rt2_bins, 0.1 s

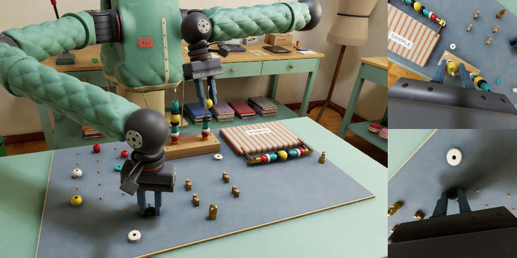R 937 -277 24, 0 0 -100, -48 -88 0, 24. L 735 -30 176, 35 7 -94, 20 -98 0, 30. Camera 1409 -410 500, -79 39 -48, 43 90 4

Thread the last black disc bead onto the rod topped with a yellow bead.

0 128 128 128 128 128 128 203 128 128 128 128 128 128 163
